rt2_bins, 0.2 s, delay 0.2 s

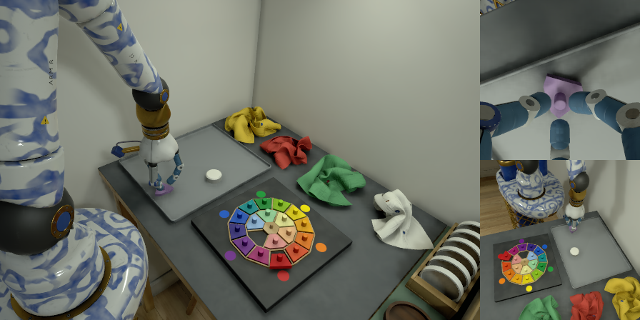R 373 69 41, 1 0 -100, 91 41 1, 19, tips 0 -18 146, 15 9 146, -15 9 147. Base. Camera -47 -406 611, 67 40 -62, 55 -83 6

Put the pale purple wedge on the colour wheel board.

0 128 128 126 128 128 128 242 128 130 128 127 127 128 130 127 128 128 128 128
